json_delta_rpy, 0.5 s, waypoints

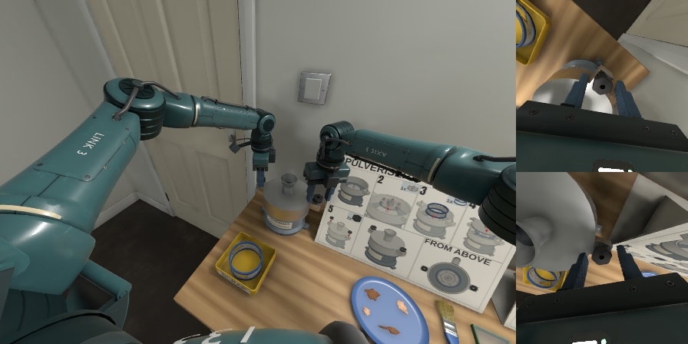R 557 15 160, 0 1 -100, 48 -88 -1, 48. L 578 214 157, 0 0 -100, 95 32 0, 45. Base. Camera 110 33 563, 74 30 -60, 38 -92 0

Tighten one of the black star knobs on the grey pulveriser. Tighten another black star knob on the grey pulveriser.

{"right": {"position": {"x": 0.1, "y": 0.4, "z": -0.5}, "rotation": {"roll": 0.0, "pitch": 0.0, "yaw": -11.8}, "grip": 0.00}, "left": {"position": {"x": -0.3, "y": 0.0, "z": -0.3}, "rotation": {"roll": 0.0, "pitch": 0.0, "yaw": -11.9}, "grip": 0.00}, "base": {"forward": -0.2, "left": 0.0, "turn_left": 0.0}}
